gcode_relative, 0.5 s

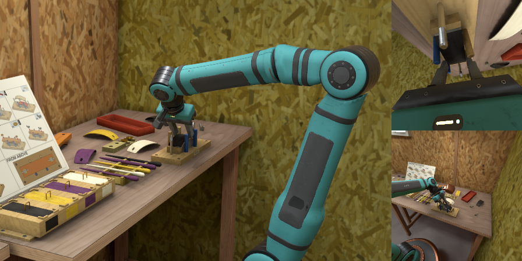R 367 -285 69, -15 -58 -80, 97 -26 1, 43. Camera 78 1524 590, 13 -95 -27, -99 -14 3

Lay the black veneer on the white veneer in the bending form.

G91 G1 X0.1 Y-0.3 Z-0.8 A0.0 B0.0 C0.0 S58.4
